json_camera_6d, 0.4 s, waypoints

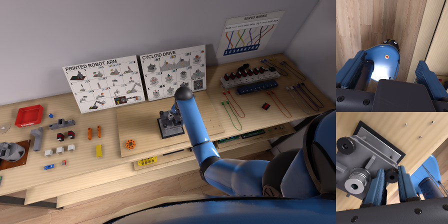R 67 50 891, 0 55 84, 88 40 -26, 23. L -548 525 548, -1 55 84, -18 -82 54, 94. Base. Head -15 57. Camera 1758, 0 -55 -84
{"right": {"position": [0.067, 0.050, 0.891], "rotation": [0.474, -0.739, 0.479, 0.880, 0.397, -0.260], "gripper": 0.023}, "left": {"position": [-0.548, 0.525, 0.548], "rotation": [-0.983, 0.149, -0.106, -0.182, -0.823, 0.537], "gripper": 0.094}, "base": [0.000, 0.000, 0.000], "head": [-0.259, 0.993]}

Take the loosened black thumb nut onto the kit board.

{"right": {"position": [0.067, 0.049, 0.888], "rotation": [-0.139, -0.831, 0.539, 0.990, -0.117, 0.075], "gripper": 0.000}, "left": {"position": [-0.548, 0.524, 0.548], "rotation": [-0.983, 0.149, -0.106, -0.182, -0.823, 0.537], "gripper": 0.094}, "base": [0.000, 0.000, 0.000], "head": [-0.258, 0.993]}
